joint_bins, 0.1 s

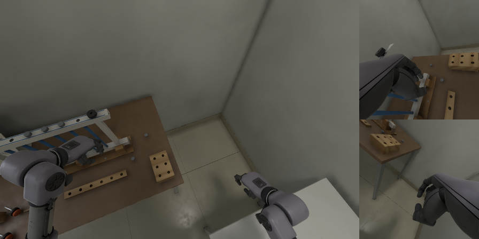R joints -36 23 134 21 -58 -6, 288 -291 106, 0 0 -100, 94 35 0, 7, tips 16 31 108, 22 62 110, 5 44 74, -11 40 66, -27 38 59. L joints 4 29 131 43 -92 -4, 443 290 262, 0 -1 -100, -86 51 -1, 24, tips 15 -27 125, 22 -66 126, 5 -66 125, -11 -40 66, -27 -37 60. Torso joints 477. Base. Head -6 60. Camera 226 -7 854, 50 -6 -87, -11 -99 0

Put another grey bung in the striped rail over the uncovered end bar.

128 128 128 128 128 128 18 128 128 128 128 128 128 128 128 128 128 128 128 128 128 128 126 109 119 112 131 113 63 128 128 128 128 128 128 128 128 128 128 128 128 128 128 128 128 128 128 128 128 128
